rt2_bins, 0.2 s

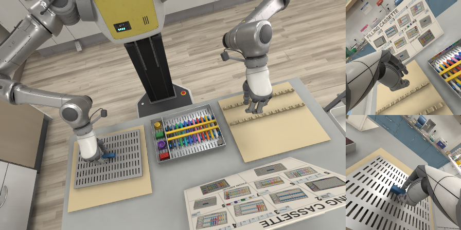R 599 -246 41, 0 0 -100, 100 -7 0, 2, tips 16 37 134, 17 63 135, 7 48 77, -11 44 68. L 594 342 152, 1 -1 -100, -100 1 -1, 15, tips 16 -35 135, 26 -66 136, 7 -67 136, -11 -44 71. Base. Camera 882 85 721, -50 -2 -87, 21 97 -15

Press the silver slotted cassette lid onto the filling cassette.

0 127 131 147 128 128 128 255 128 129 128 128 128 128 128 128 126 128 128 126 128 128 128 128 128 128 217 128 128 128 128 128 128 128 128 128 128 128 128 128 128 128
